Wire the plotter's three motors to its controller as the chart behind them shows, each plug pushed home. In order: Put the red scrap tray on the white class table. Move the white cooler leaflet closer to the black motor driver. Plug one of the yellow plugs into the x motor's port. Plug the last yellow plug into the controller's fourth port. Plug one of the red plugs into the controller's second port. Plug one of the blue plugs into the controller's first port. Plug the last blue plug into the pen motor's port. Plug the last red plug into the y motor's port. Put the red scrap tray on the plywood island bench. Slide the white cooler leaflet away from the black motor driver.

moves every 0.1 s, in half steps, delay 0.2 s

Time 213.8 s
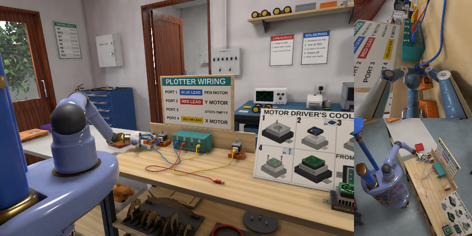C514 R462606562599511506488590542013t500496641i509516644m518490595e381535513

hold
hold
R502500501
R504500501
R505500504
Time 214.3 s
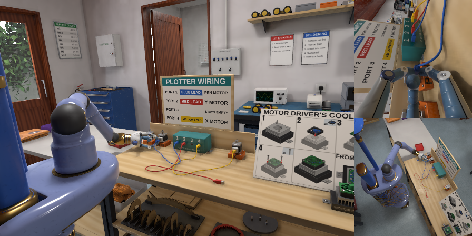C514 R463606562599511506488590542013t500496641i509516644m518490595e381535513

R507500504
R507500506
R507500506
R507500506
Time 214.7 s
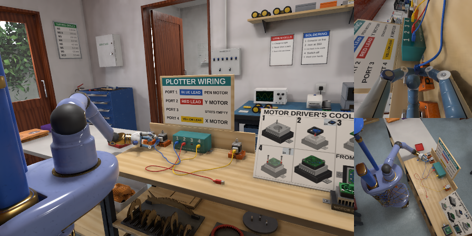C514 R463606563599511506488590541013t500496641i509516644m518490595e382535513

R507500506
hold
hold
hold
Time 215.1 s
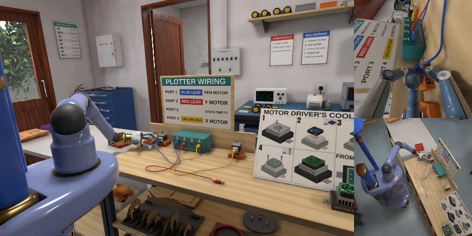C514 R464606563599511505488590541013t500496641i510516644m518490595e382536514

R505500504500490500500
R505500504501478502500
R505500504501466502500
R505500505499458504500
R503500505499452504500
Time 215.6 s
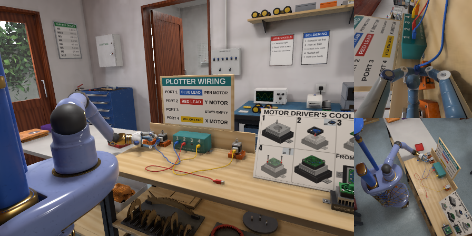C514 R464606564598512516483590540013t500496641i510516644m518490595e378533512

R503500503500450506500
R502500501500452506500
R502500499499454504500e480514490
R502502499499462504500
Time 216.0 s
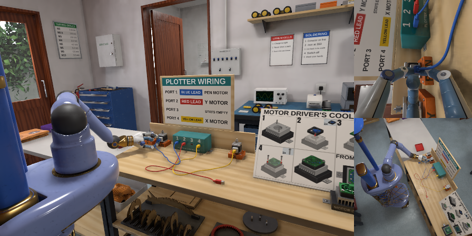C514 R464606564589514543470589533013t500496641i511515644m518490595e369533508

R502504501499472504500
R499504502499484504500
hold
hold
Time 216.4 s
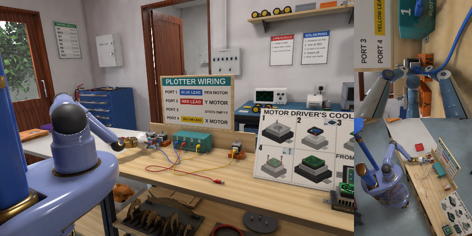C514 R465606564573516566460589523013t500496642i511515644m518490595e368535507

hold
Rt500498500i492488494
hold
hold
Rt500498500
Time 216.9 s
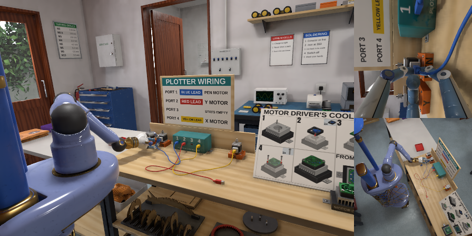C514 R464606564573517567459588523014t500495642i511514645m518490595e368535507

R501498498
R498498491i495495497
R496498484
R496500478t500503499
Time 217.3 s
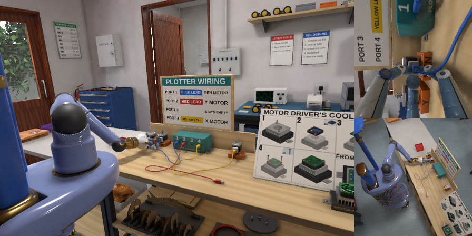C514 R464607564572517567458588522015t500490643i511512644m518490595e368535508

R495500480
R497502482
R498502487i498496498
hold
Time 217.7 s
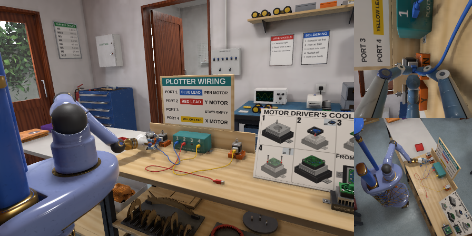C514 R463607561572517567459588522015t500489643i509512644m518490595e367534507

Rt500503499
hold
Rt500507495
R500500500
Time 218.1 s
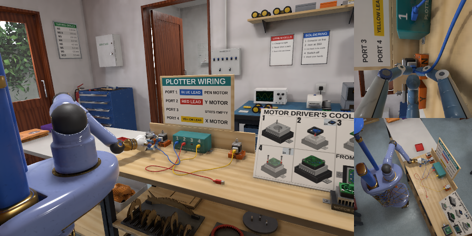C514 R463607559572517567459588522013t500490643i508511643m518490595e366534507

Rt500507495
R500500500t500508494i498496498
Rt500509494
Rt500510493
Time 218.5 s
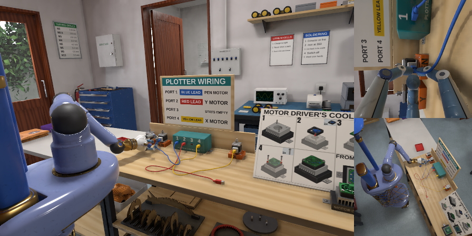C514 R463607559572517567459588522013t500492642i508512643m518490595e366534507

hold
Rt500504499i495489500
Rt500507495i489486491
Rt500508494
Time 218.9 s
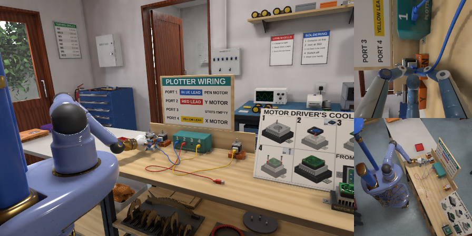C514 R463607559572517567459588522013t500493641i508513643m518490595e366534507

Rt500509494
Rt500512493
Rt500513492
Rt500515491
hold
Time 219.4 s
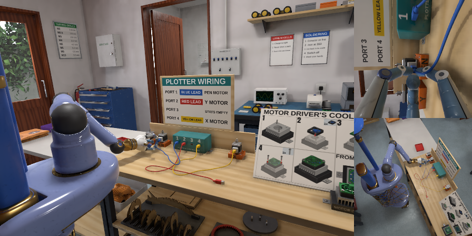C514 R463607559572517567459588522012t500492641i507511643m518490595e366534507

hold
hold
R501502504e498504499
R502502509e498504499
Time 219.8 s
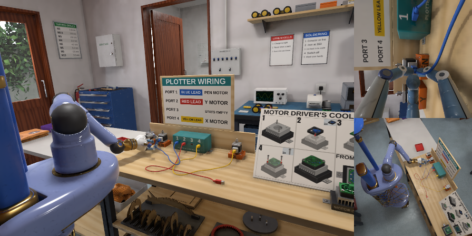C514 R463607559572517567459588522012t500493641i507513643m518490595e366534507

R502502513
R503502518
R507502521500498500500
R508502523
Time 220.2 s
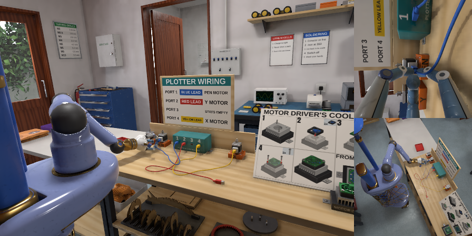C514 R463607560573517567459588522012t500494641i507513643m518490595e366535507

R510502524t500503498
R510502524t500505495
hold
Rt500509494
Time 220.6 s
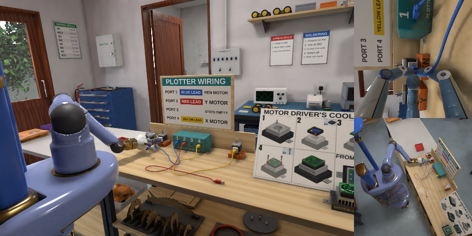C514 R464607561573517567459589522012t500494640i508514641m518490595e366535507

R509498519t500513492
Rt500516490
R507498519
R504500514
R502500509
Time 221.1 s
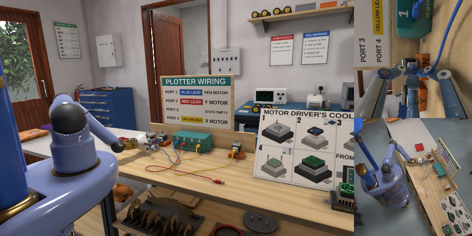C514 R464607561572517567459589521013t500492640i508513640m518490595e367535507

R499500504
R495500496
R493502494
R492502491
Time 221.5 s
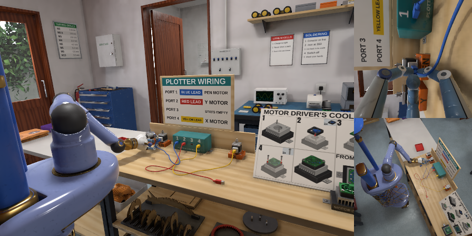C514 R464607561572517567459589522013t500493640i507513641m518490595e366535507

Rt500503500
Rt500505497
Rt500509495
Rt500511493
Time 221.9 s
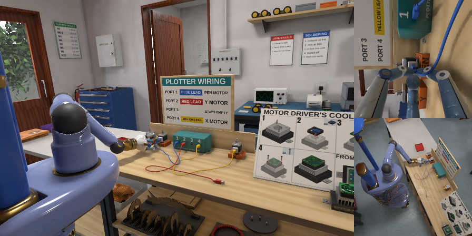C514 R463607560572516567459589522012t500492641i507512643m518490595e366535507

Rt500498497i504501498
Rt500488501i509501499
Rt500488500i512497499
Rt500488500i516501503
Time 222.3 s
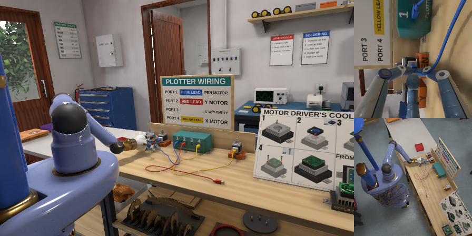C514 R463607560572516567459589522013t500491640i507512641m518490595e366535507

Rt500492499i508501504
Rt500497499i503500504
Rt500500499i499500503
hold
